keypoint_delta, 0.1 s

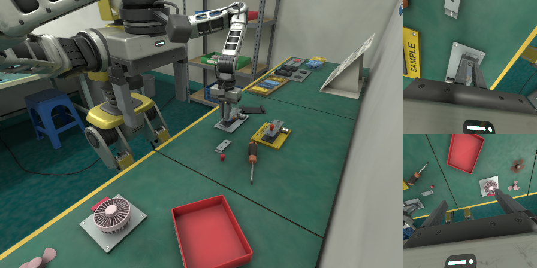R -79 171 343, 0 100 0, -61 0 -79, 110. L 90 429 760, 0 100 0, -87 0 50, 13. Base. Camera 485, -1 56 83, 100 1 0

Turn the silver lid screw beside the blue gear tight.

R500500500 L500500500511500493489500506
